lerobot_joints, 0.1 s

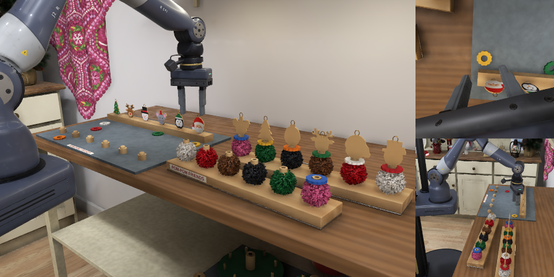R joints 20 46 73 0 61 -26, 545 -180 115, -1 0 -100, -10 100 0, 49. Torso joints 518. Base. Camera -386 -686 348, 86 42 -29, 43 -90 -3
{"j1.pos": 20.4, "j2.pos": 45.7, "j3.pos": 73.5, "j4.pos": 0.0, "j5.pos": 61.4, "j6.pos": -26.0, "grip.pos": 45, "t1.pos": 517.6, "forward.pos": 0.0, "left.pos": 0.0, "turn_left.pos": 0.0}

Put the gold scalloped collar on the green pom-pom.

{"j1.pos": 20.5, "j2.pos": 47.3, "j3.pos": 73.8, "j4.pos": 0.0, "j5.pos": 59.5, "j6.pos": -21.1, "grip.pos": 45, "t1.pos": 517.6, "forward.pos": -0.1, "left.pos": -0.1, "turn_left.pos": 0.0}
